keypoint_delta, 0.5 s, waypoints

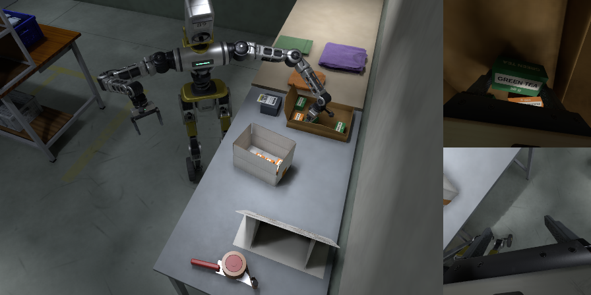R -402 1104 1040, 17 94 -29, -86 0 -51, 110. L 491 1383 1327, -16 97 17, -72 0 -69, 88. Base. Camera 1411, -3 77 63, 100 4 0

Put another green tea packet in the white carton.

R500500500500500500500500500 L496451498508500508494500493 B500500500
